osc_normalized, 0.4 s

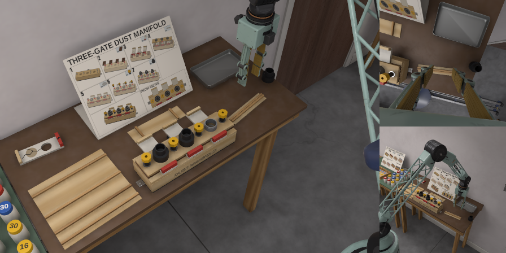R 776 -263 133, -1 2 -100, 12 -99 -2, 66. Camera 69 573 1117, 50 -40 -77, -61 -79 1

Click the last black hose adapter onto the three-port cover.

[0.118, -0.570, -0.102, 0.012, -0.006, -0.367, 0.25]
